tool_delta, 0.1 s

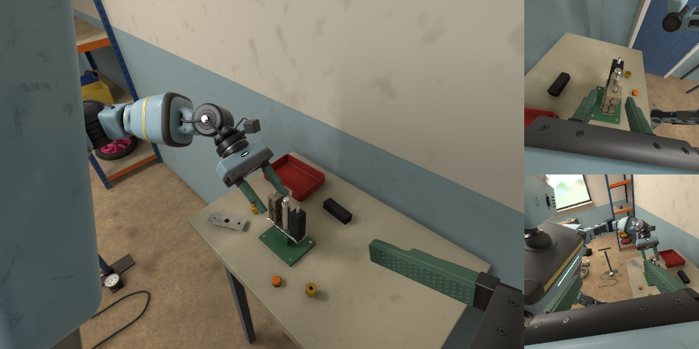R 45 216 90, -68 29 68, 71 0 71, 110. L -9 435 406, 56 55 -62, -75 1 -67, 50. Base. Camera 541, -5 67 74, 100 7 0

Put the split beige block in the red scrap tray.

R500500500 L500500502
